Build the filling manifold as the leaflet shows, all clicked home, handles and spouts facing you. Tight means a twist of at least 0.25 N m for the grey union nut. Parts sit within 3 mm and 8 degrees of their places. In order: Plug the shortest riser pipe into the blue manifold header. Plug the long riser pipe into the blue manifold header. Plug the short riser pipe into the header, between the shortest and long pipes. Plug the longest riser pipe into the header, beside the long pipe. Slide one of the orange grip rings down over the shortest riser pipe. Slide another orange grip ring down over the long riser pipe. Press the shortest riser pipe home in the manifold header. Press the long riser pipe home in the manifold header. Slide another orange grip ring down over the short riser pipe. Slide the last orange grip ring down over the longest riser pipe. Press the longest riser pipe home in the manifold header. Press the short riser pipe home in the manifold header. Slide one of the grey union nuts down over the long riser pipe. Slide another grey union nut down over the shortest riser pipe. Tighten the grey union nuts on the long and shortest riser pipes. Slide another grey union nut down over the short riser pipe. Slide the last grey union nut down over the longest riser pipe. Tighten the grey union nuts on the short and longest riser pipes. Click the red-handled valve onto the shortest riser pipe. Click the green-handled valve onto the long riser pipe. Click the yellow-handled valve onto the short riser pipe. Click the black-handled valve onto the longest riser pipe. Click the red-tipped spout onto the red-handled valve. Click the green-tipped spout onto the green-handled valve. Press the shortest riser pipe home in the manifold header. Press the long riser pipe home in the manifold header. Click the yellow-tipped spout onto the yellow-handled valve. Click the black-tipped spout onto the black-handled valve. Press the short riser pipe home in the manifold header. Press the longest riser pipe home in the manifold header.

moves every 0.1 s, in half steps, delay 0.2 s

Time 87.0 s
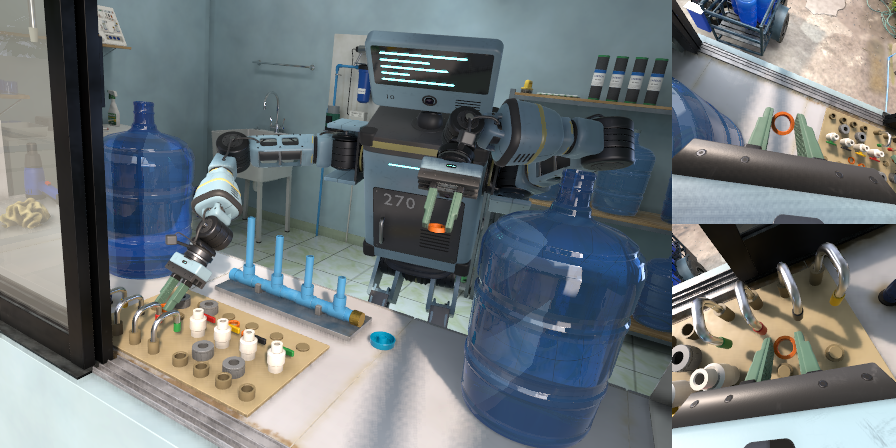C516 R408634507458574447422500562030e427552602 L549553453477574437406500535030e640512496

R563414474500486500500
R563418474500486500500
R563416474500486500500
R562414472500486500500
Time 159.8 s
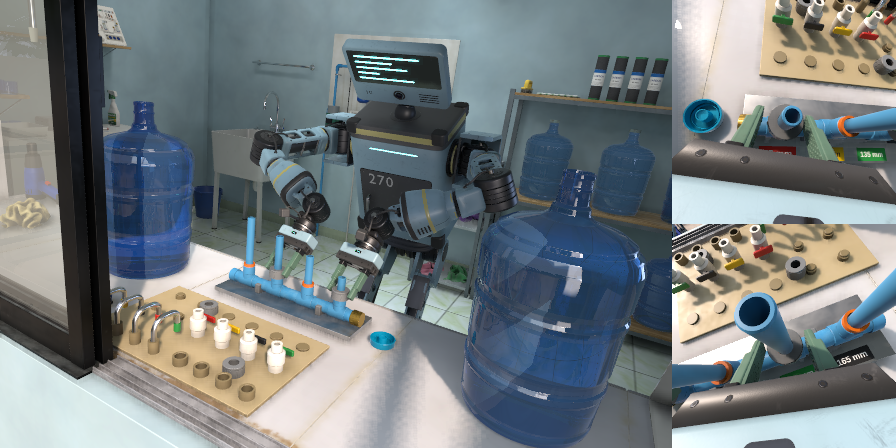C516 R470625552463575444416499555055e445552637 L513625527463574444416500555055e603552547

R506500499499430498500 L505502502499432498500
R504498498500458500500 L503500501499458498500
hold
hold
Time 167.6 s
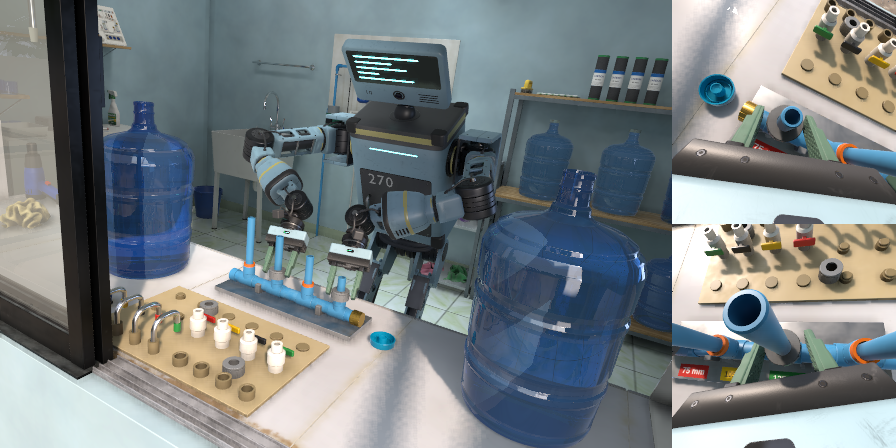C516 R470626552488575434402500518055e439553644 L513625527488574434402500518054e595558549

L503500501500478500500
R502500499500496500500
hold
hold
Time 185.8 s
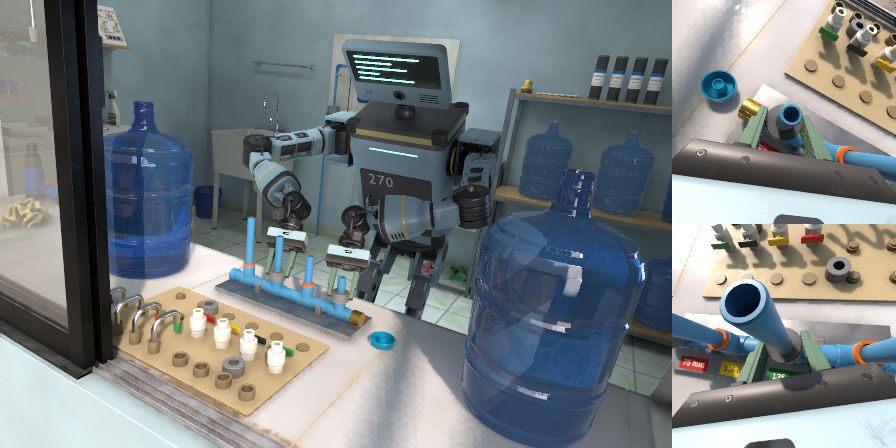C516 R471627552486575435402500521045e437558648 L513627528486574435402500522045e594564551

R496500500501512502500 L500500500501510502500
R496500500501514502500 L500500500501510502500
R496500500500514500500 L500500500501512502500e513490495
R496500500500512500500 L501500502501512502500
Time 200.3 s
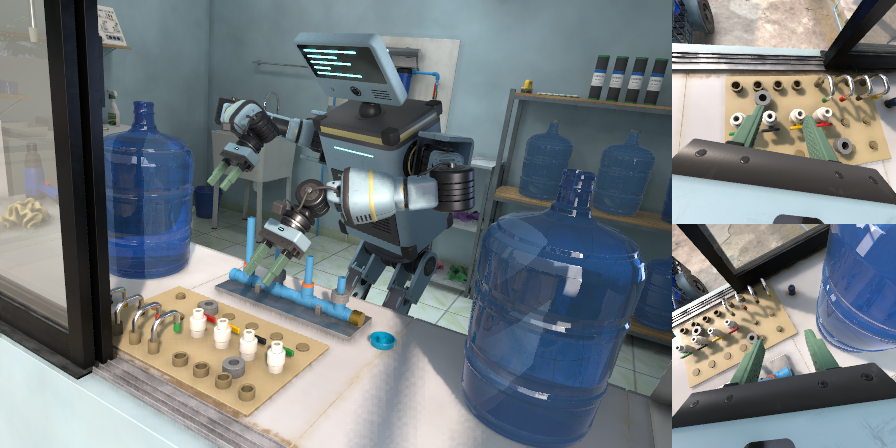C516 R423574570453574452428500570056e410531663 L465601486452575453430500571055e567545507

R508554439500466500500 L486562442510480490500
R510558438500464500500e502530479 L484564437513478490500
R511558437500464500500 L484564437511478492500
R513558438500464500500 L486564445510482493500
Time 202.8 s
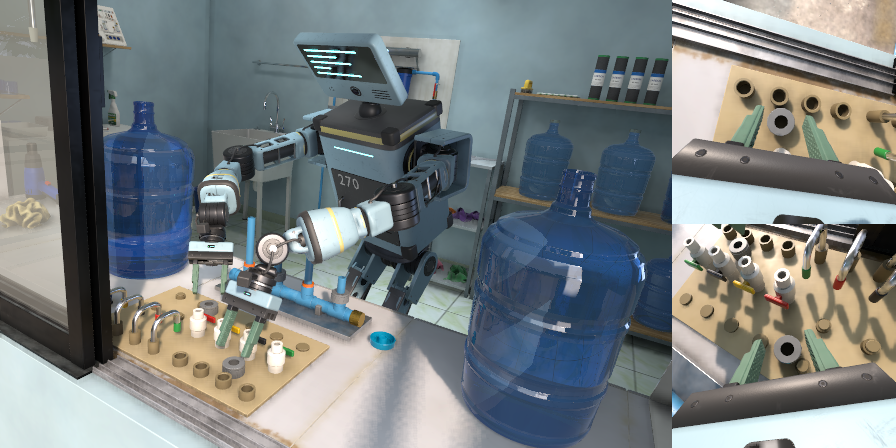C516 R432631523512574434402500482056e426567633 L459631462475586456413500549055e541560516

R501540499 L500540500
R500542500 L500542500
R500536500 L500536500
R500524500 L499524501
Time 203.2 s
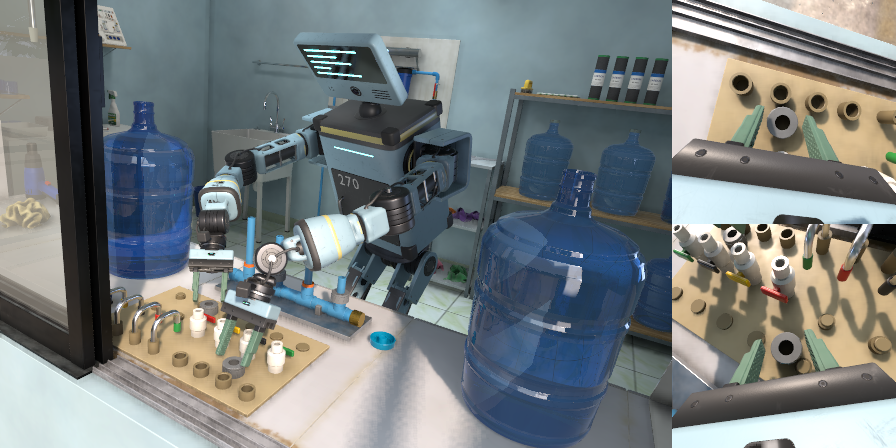C516 R432637523512575435402500481056e428570632 L459637462476587457413500549055e538564518

R500512500 L500512500
hold
hold
R500500500500500500460 L500500500499500499460
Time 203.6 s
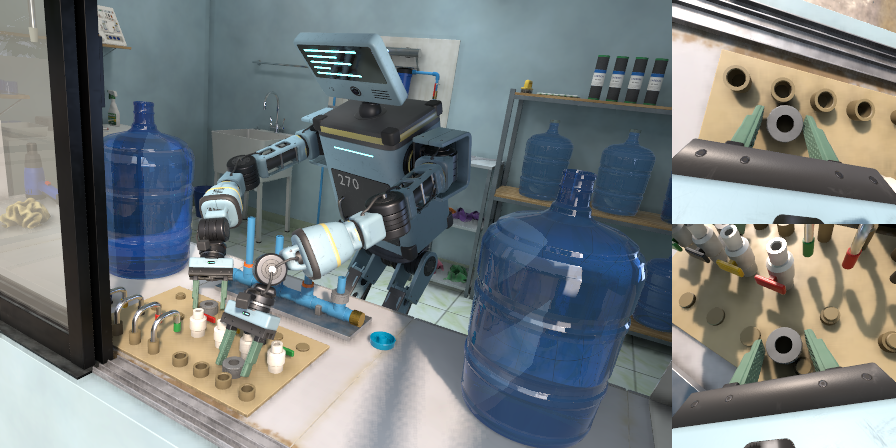C516 R432642523512575434402500482056e430574631 L459642462476587457413500549055e537568520

R500500500500500500460 L500500500499500499460
R500500500500500500460 L500500500500500500460
R500500500500500500460 L500500500500500500490
R500500500500500500490 L500500500500500500490
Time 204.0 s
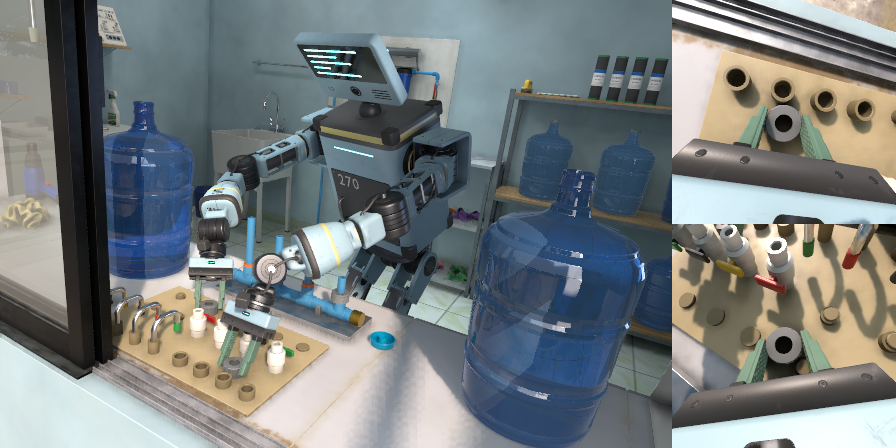C516 R432642523512575434402500482045e430574631 L459642463476587456413501549045e536568521

R500500500500500500490 L500500500500500500490
R500500500500500500490
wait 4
R500490500 L500490500
R500476500 L499476501
R497456503500502500500 L501454504500502500500
R497438508500504500500e473452512 L504436510500504500500e532456472
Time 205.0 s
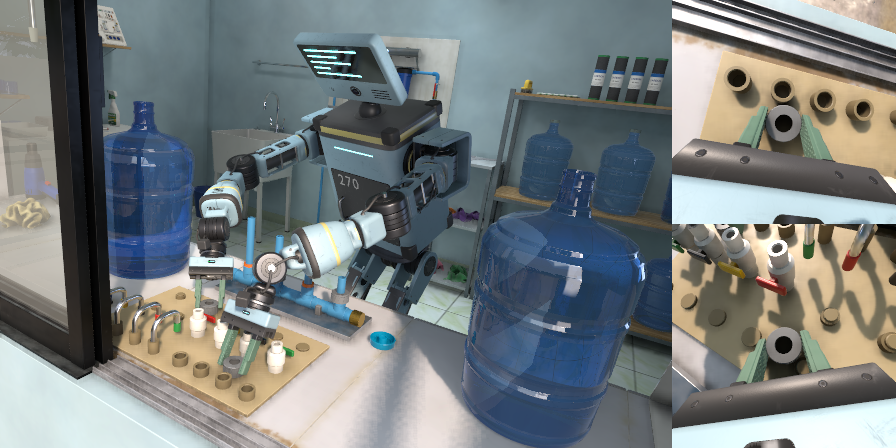C516 R432640522512575434402500482045e430573631 L459641463476587456413501549045e537567520

R491422517500512500500e463434522 L508424526501508501500e546446467
R487414527500522500500 L512418544501516501500e560444464
R482416539500530500500 L519418560501522499500e567448469
R478414546500534500500 L521416568501524499500e564450474
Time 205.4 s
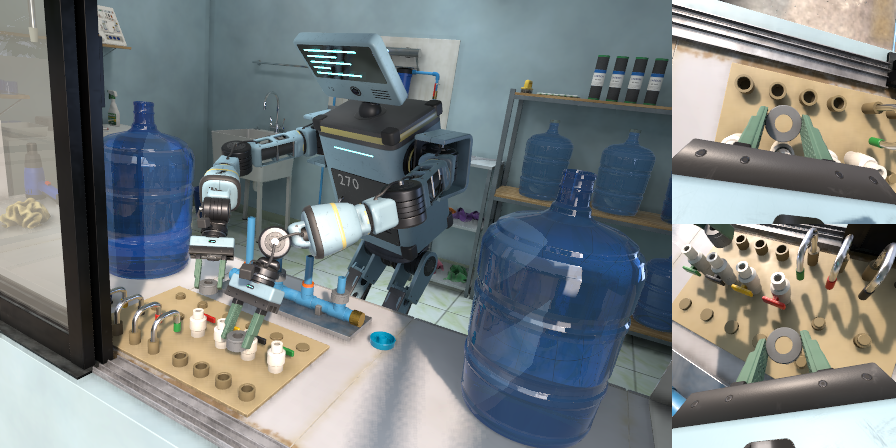C516 R430626525507574434401499489045e424563634 L460626467473587457415500553045e544558514

R476416548500536497500 L520422570500524500500e557456481
R476416548500538497500 L518428565500522500500e551460487
R476416548500536500500 L515446550503518500500
R475414549500536500500 L509466533503512500500
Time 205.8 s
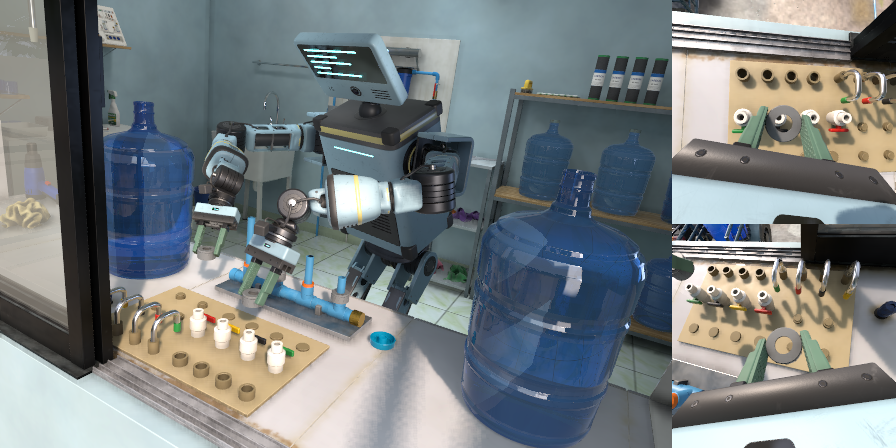C516 R426607535490574434401500515045e416549644 L464608481466586462426500567045e558547509

R475414549501538499500 L504484516500506500500
R476416550501538499500
R476416550500538500500e498450524
R476418550500538500500e502446520
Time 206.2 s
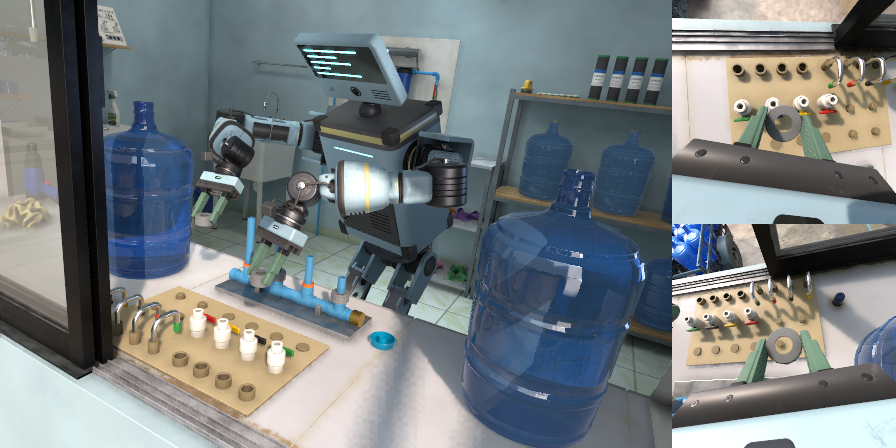C516 R421588546472574439409500541045e413539652 L466601487463586465431500572045e564543507

R481420549501536499500e504450518
R482426545501532499500e504458513
R485444536501524499500e505468511
R491464522501516499500
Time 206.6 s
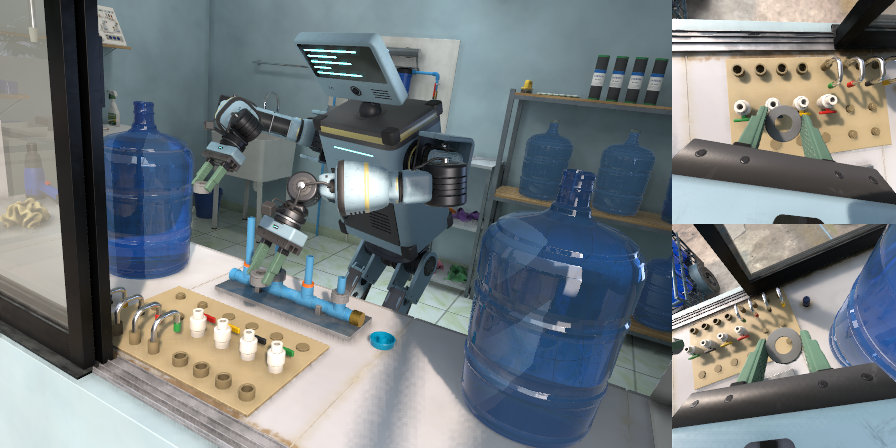C516 R416570557457574448424500565045e413528658 L466602487464586466431500572045e564543507

R496484510
hold
hold
hold
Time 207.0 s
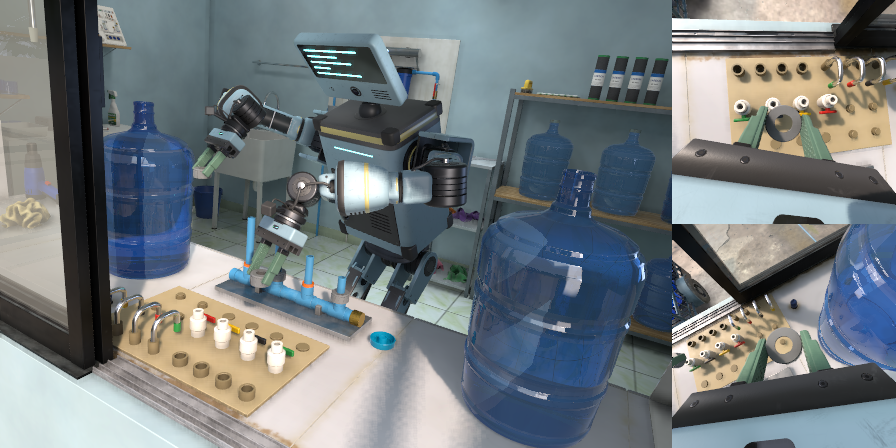C516 R414563562452574453431500572045e413523660 L466601487464586466431500572045e564543507

R500500500500502500500 B499500501
B492496510
B480489525
B467482542
B457476554
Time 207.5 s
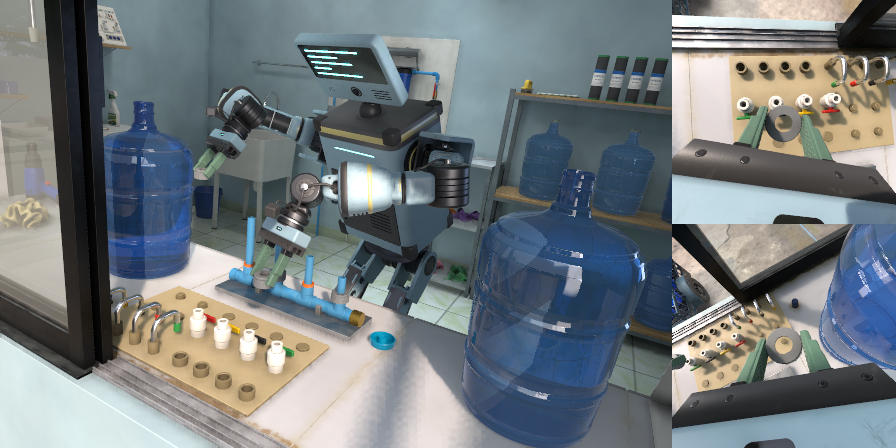C516 R416564560453575453430500571045e414523659 L470602487465587465429500571045e566543509

B453473560
B454474559
B459477553
B469483540
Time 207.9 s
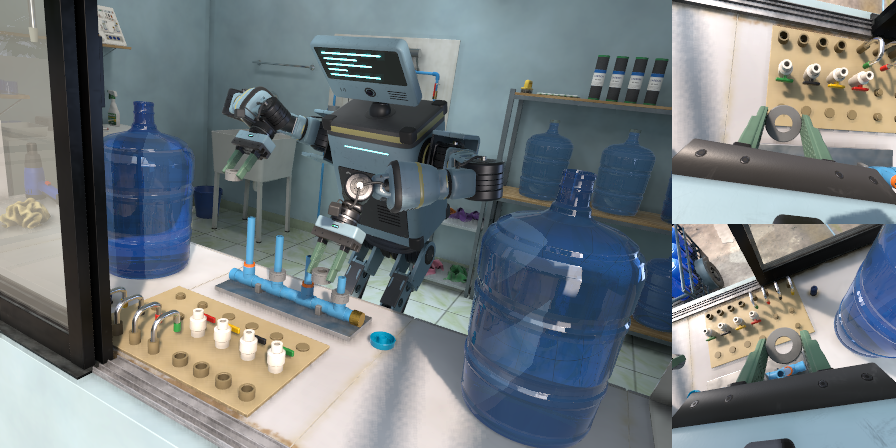C516 R438563562461574446419500558045e418523658 L504601499470586459419500558045e592543533

B482490524
hold
hold
hold
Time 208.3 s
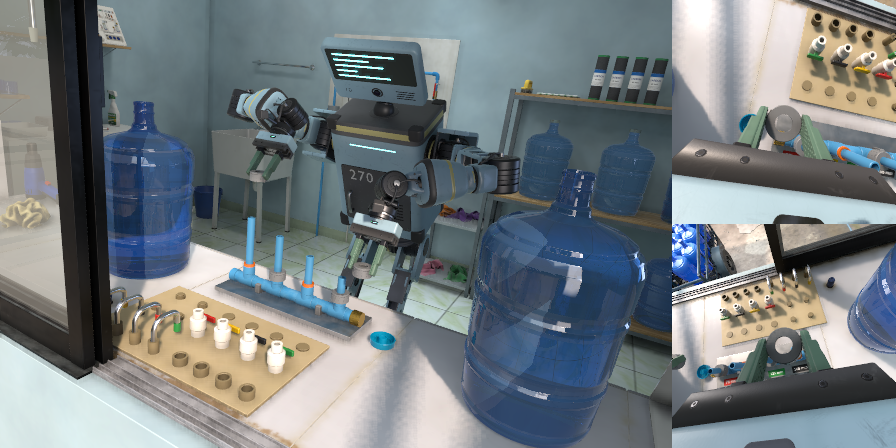C516 R452562565467574441413500549045e422523658 L523601509475586456413500549045e610543556

hold
hold
hold
hold
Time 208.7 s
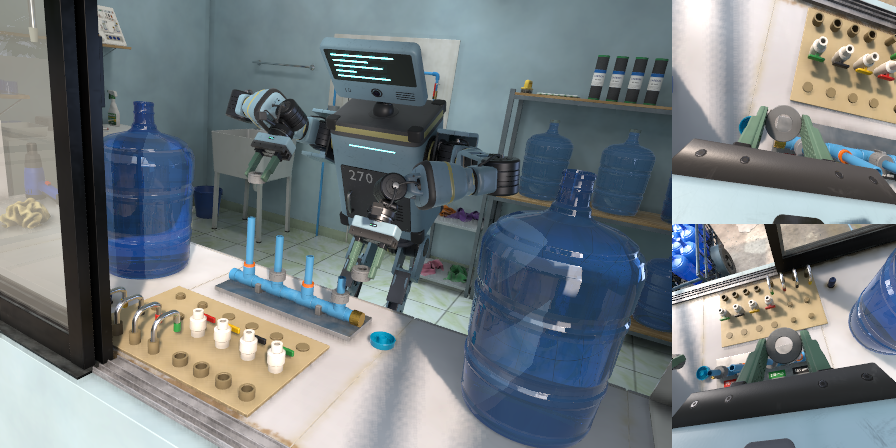C516 R451563564467575442413500550045e422523657 L522601507475587456413500550045e610543555

hold
hold
hold
R498512501 L489498510
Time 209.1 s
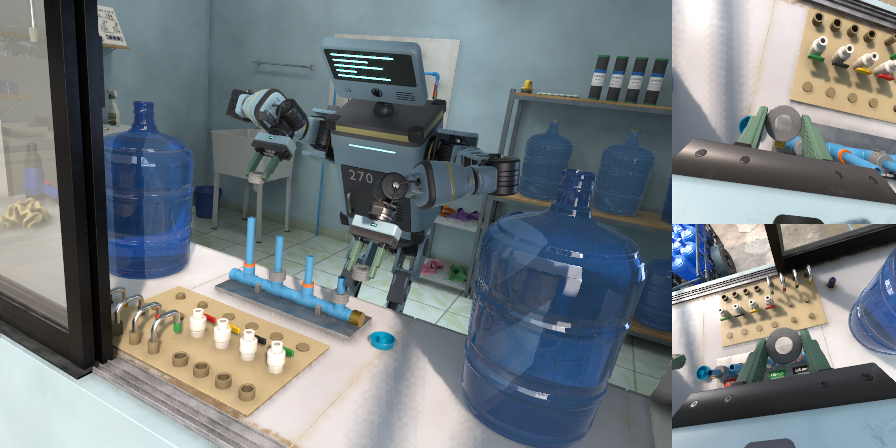C516 R451563564467575442413500550045e422523657 L522602507475586456413500550045e610543555

R496528502 L474494524
R492552502 L452490542
R488566504 L437486557
R490566503 L428486566499500498500e436486499
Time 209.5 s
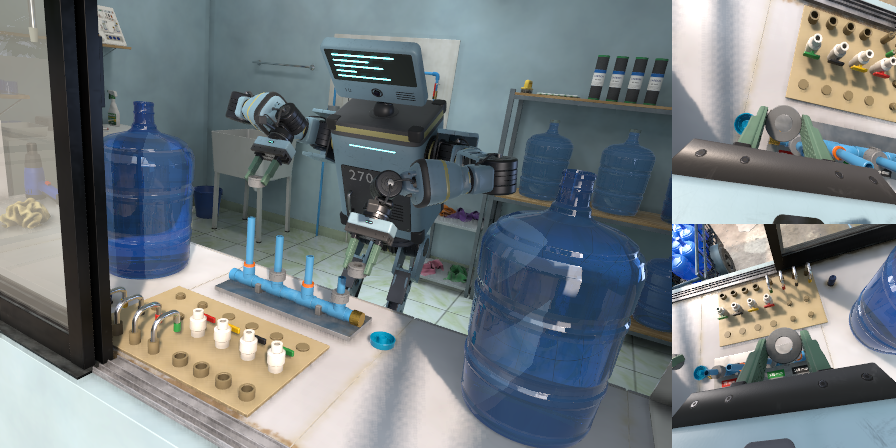C516 R450567564467574442413500550045e422525657 L519601511475586456413500549045e608543555

R493558504 L424484570e431484501
R496538502 L425482572e428486505
R498520501 L427486569e426488509
R500508500 L439492556500500500500
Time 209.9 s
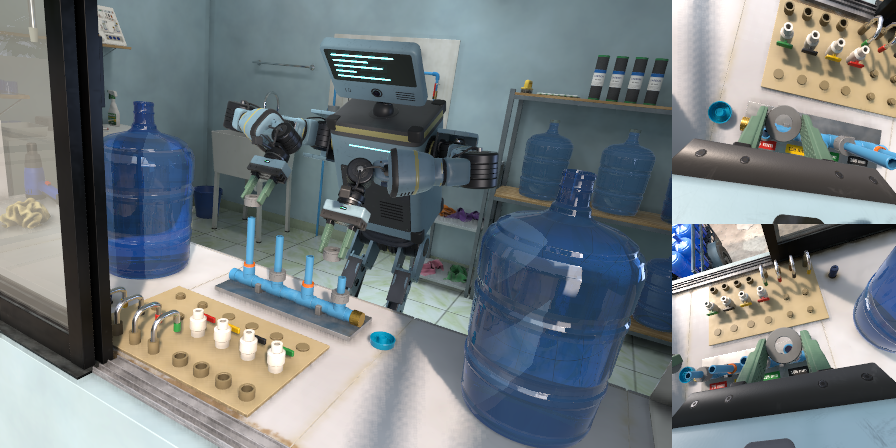C516 R448581565467575442413500550045e420532658 L503597526476586456413501549045e595540555

L454502542
L474506524
L491510509
L498508501
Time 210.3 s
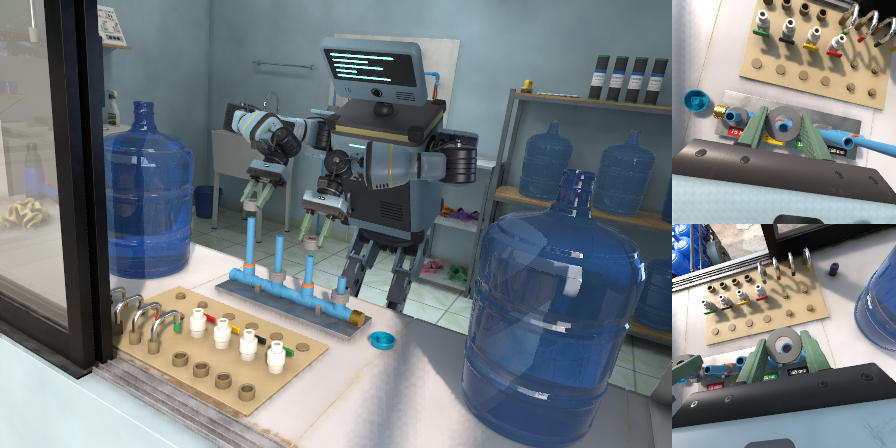C516 R448583565467575442413500550045e419533658 L490596538476586456413501549045e582539557

L500504500
hold
hold
hold
R502506499499498503500 L503506505
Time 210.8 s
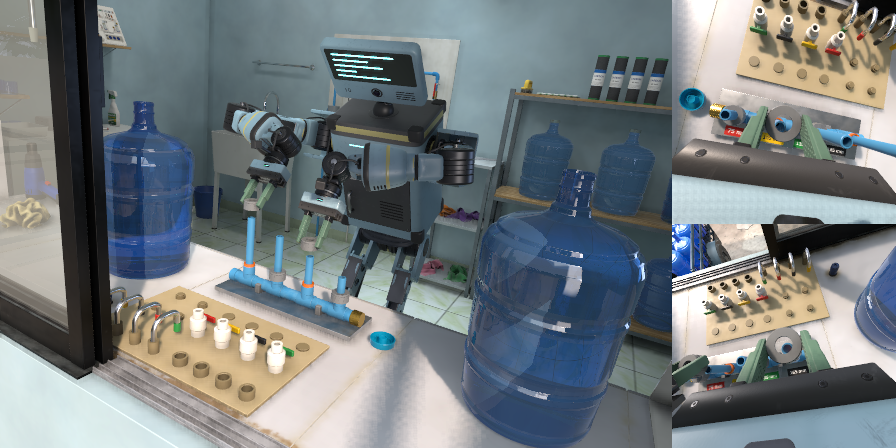C516 R448583565467575442413500549045e419533658 L490597538476586456413501549045e581540557

R501514497 L505512509502500499500
R499524498e501504497 L505520509
R499530498 L502528508
R499530498 L503530505
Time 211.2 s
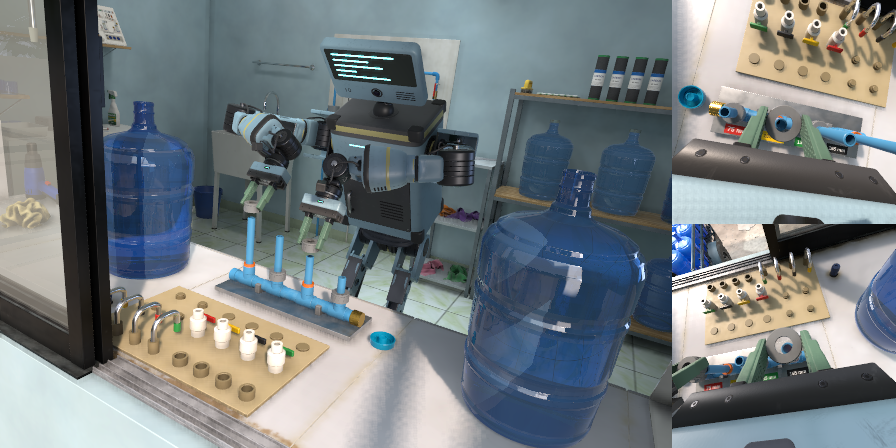C516 R449585564467574441413500549045e419534657 L491599539476587456413501549045e581541557

R500530500 L501530502
R500530500 L500532500
R500528500 L500530500
R498522501 L500524500e494506501
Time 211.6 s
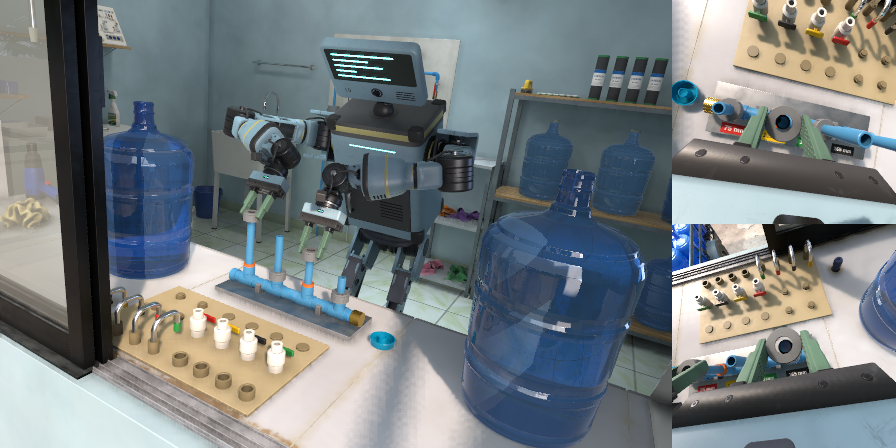C516 R449592564467574441413500549045e420537657 L491606540476587457413501549045e581544557

R498514501 L500516500
R498508501
R500502500
hold
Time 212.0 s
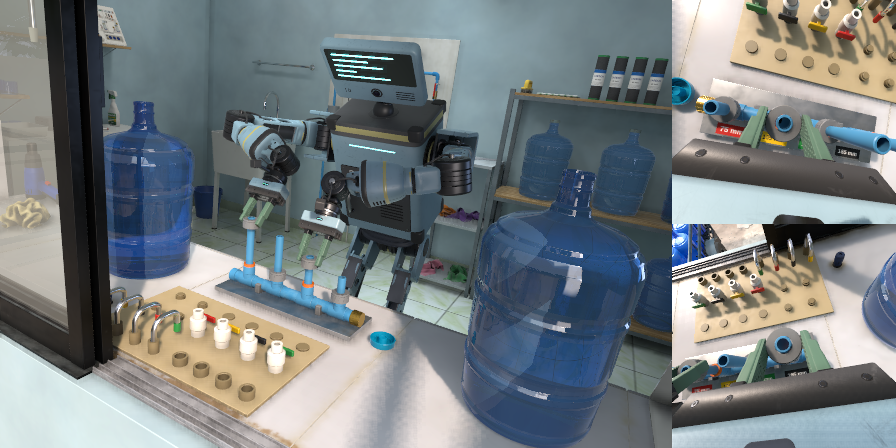C516 R448596564467574441413500549045e420540656 L491611540476587457413501549045e580546557

hold
R500504500 L500506500
R500512500 L500514500
R500522500 L500524500
R500528500 L500532500499498498500
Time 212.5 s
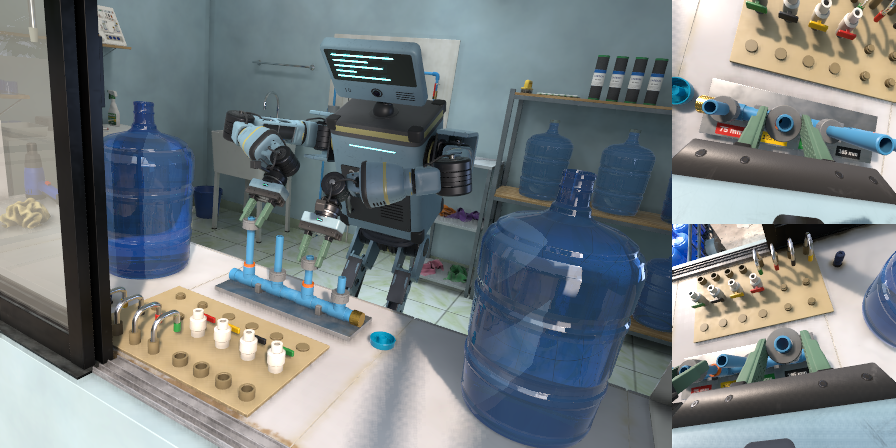C516 R448597564467574441413500549045e420540656 L491612540476587457413501549045e580547557

R500534500e504512494 L500536500
R500536500 L500536500
R500536500 L500536500
R502536499 L500532500
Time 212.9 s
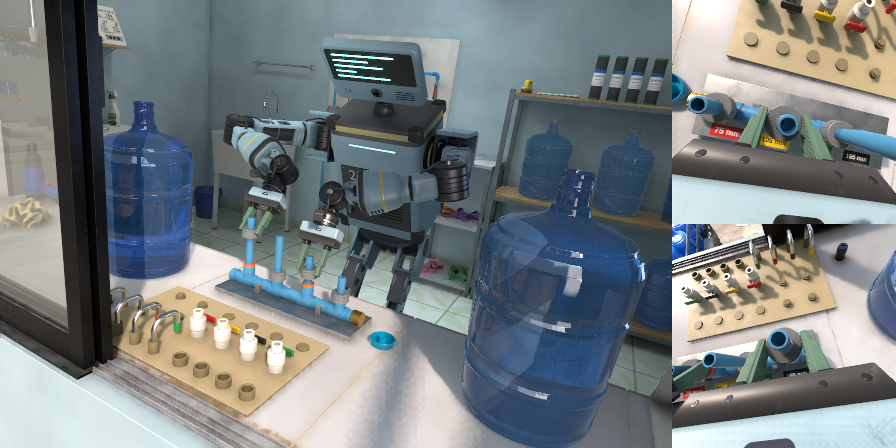C516 R448603564467574441413499549045e420543655 L491619540477587456413501549045e579551557

R502536499 L500520500
R500536500 L500512500
R498538501 L502506499500500500500
R500538500500502500500e505516493
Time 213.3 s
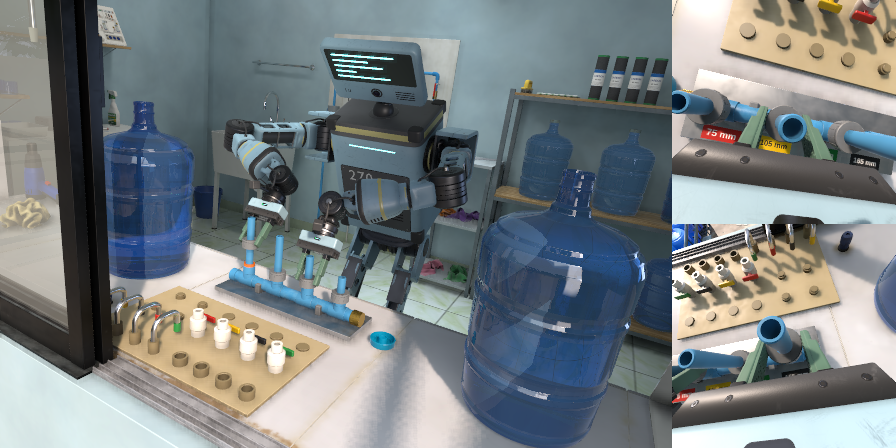C516 R448612564467574441413500549045e420548654 L491625540476587456413501549045e578555558

R500536500
R499534498
R500532500
R500526500
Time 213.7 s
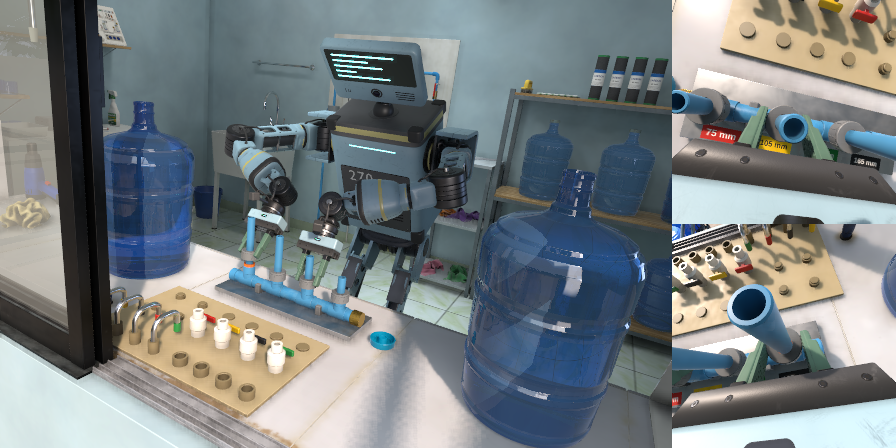C516 R448620564466574442413500549045e421552653 L491625540476587456413501549045e578555558

R500518500
R500512500
R499504498500500500500
hold
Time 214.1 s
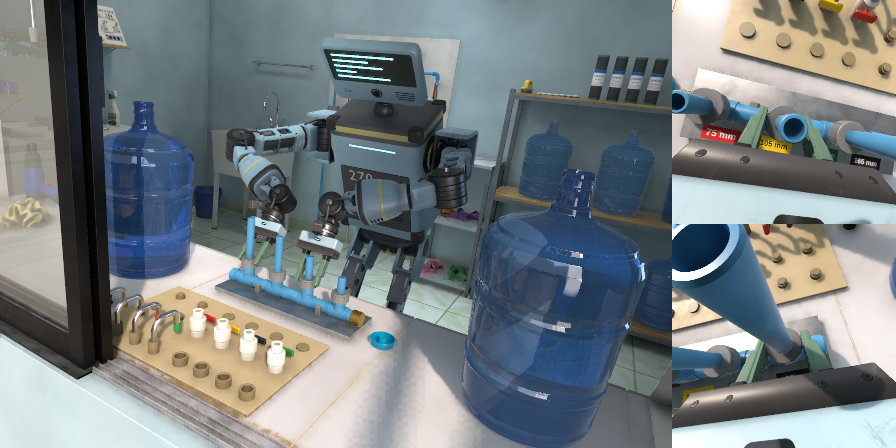C516 R448625564467574442413500549045e422556653 L491625540476587456413501549045e578555558

hold
R497502499500518500500 L500502500500518500500e512490496
R497502499500538500500 L498502501500538500500
R497502499500554500500e541512452 L499502503500554500500
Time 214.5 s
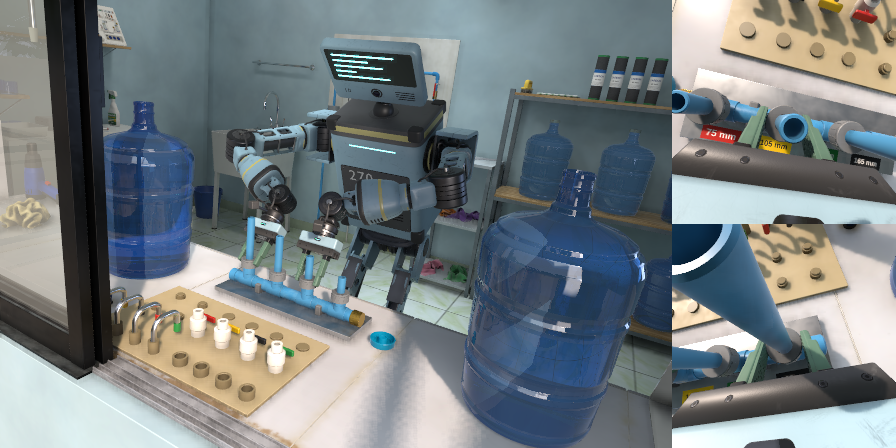C516 R448625564466574442414500551045e422556653 L491625540476587456414501550045e578555558

R498502501500564500500 L499502503500564500500
R498502501500562500500 L499502503500562500500
R498502501500548500510 L501500502500548500510
R500500500500508500500e509498491 L502500499499508503500
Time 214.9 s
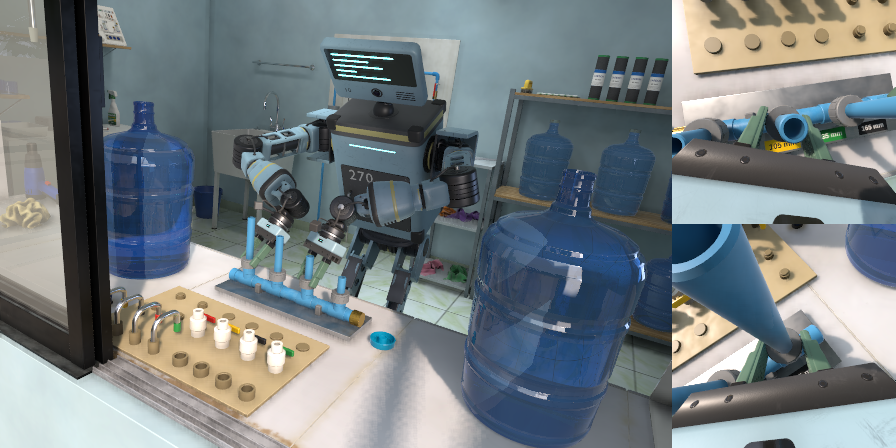C516 R448625565445574462443500582045e430559644 L490625541460587471442501582045e585553556

R502498499500470500500e474482520 L503498496496468506500
R501496497500444500500 L502496499495444507500e479506504
R501498497500430500500 L502498499493430508500
R501498497500422500500 L502500499488422508500
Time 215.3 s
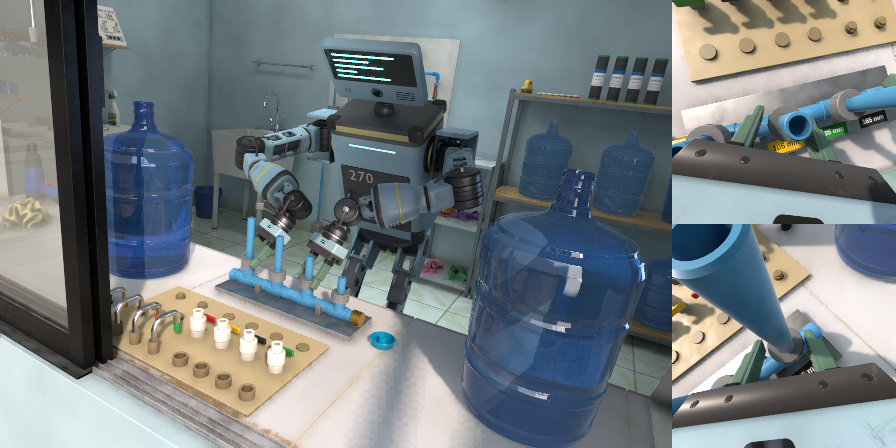C516 R448625565446574460440499580055e432559642 L491625540459585468439501580055e588554556

R504502498502418499500e448474569 L504502498488418506500e433524518
R504500498502420499500 L504500498487420505500
R504498498499424498500e471466544 L504498498487426502500
R504500498499438498500 L504500500489438501500
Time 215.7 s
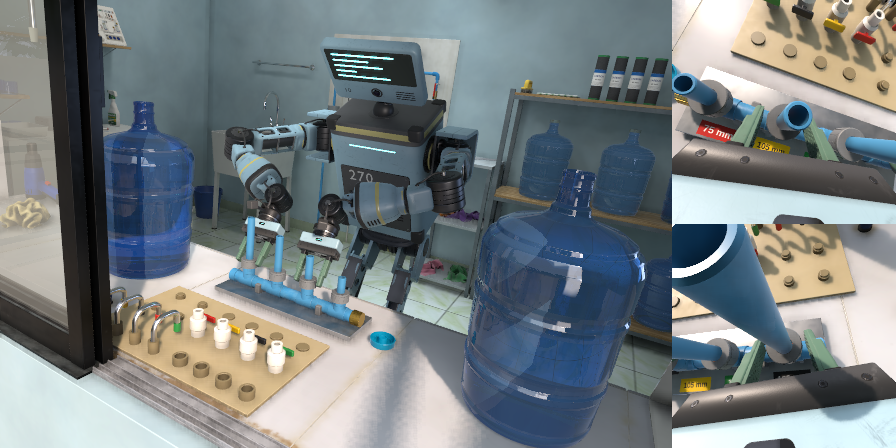C516 R449625564478575437405499533055e421555655 L491625540481579442405500532055e578558558

R502500499500454500460 L503500501491454500460
R500502500502498499460 L501502502495498498460e495498503
R497498499502544499460 L497500499498544501460e540480477
R495498498500574500490 L497498499500572500490
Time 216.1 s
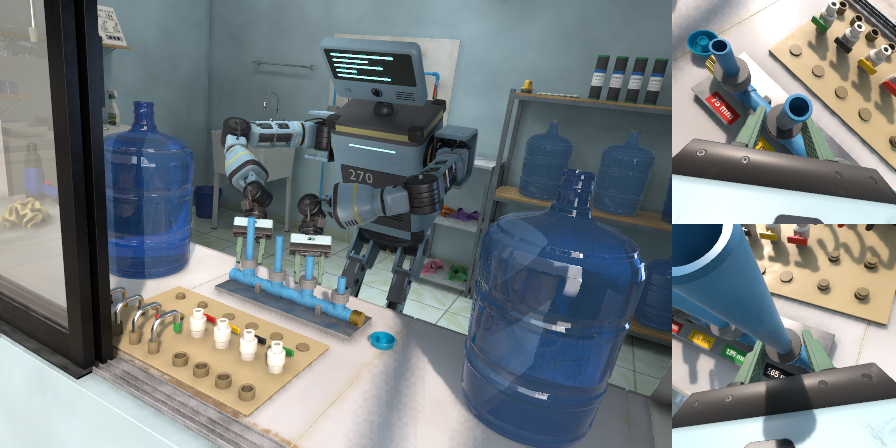C516 R450625564504574433400500493046e416548662 L492625540505575433400500493045e564562565

R494498501497588499490e535538446 L497498499500588500490e594472463
R494498501497596499490 L498498501500596500490
R495498503498598501500e566530419 L498498501500598500500e594468477
R496498502498588501500 L499496503501588502500
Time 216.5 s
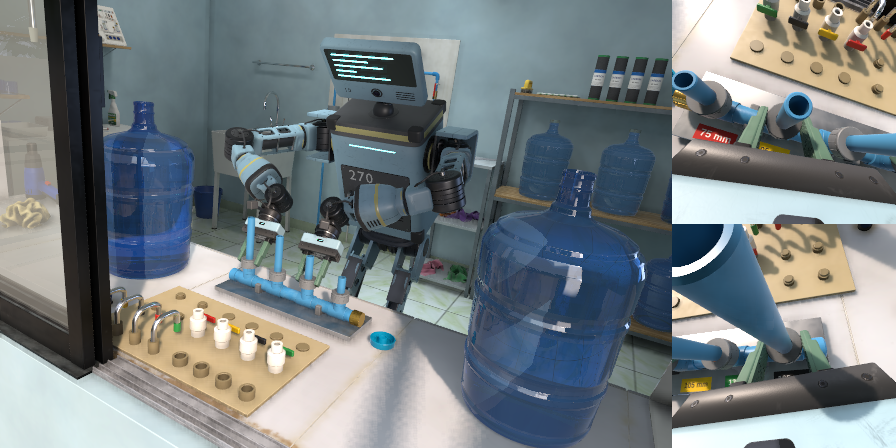C516 R449625564467575442413499549045e420555655 L491625540468575442413501548044e577558558

R499498503498568501510 L501496502501568502510e546464492
R500498500498522501500 L502496499501522502500
R501498497500470500500 L504498498501470502500
R502498495500430500500e444476553 L503502501500430500500e454534508
